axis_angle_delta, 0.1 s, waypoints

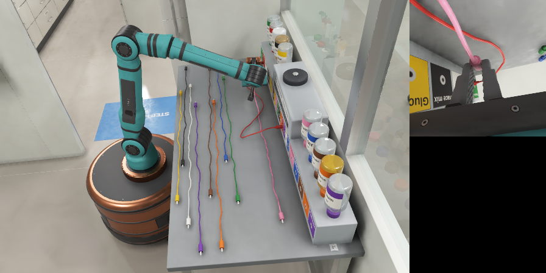R 694 120 60, -4 73 -68, -100 -6 0, 13. Camera 733 -1285 1031, -16 72 -68, 99 12 -11

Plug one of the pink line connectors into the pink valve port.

position: 0.4 -3.2 3.7; rotation: 0.00 -0.02 -1.00 20.0; gripper: 0.0
